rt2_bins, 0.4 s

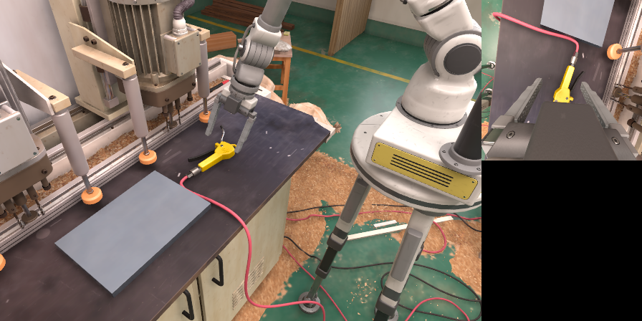R 432 242 105, 20 27 -94, 96 13 25, 80. Camera -55 821 689, 45 -60 -66, -80 -60 0

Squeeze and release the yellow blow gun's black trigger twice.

0 152 118 114 159 167 96 0
